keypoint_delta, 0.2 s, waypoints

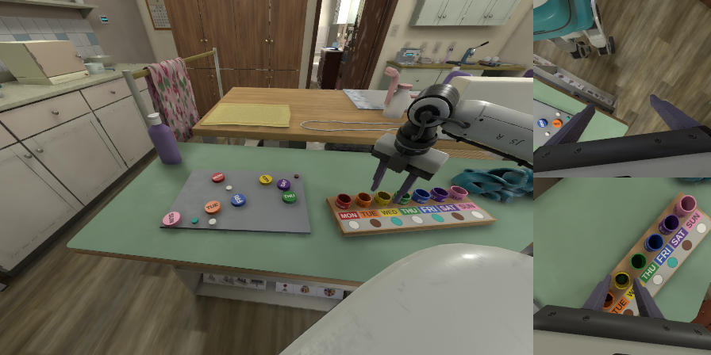R 345 363 366, 16 98 12, 61 0 -79, 51. L -392 179 39, 0 100 0, -85 0 -52, 128. Head -32 40. Camera 1362, 0 64 77, 100 0 0

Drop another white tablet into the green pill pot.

R501500500497499500498500501 L500500500500500500500500500 E501501
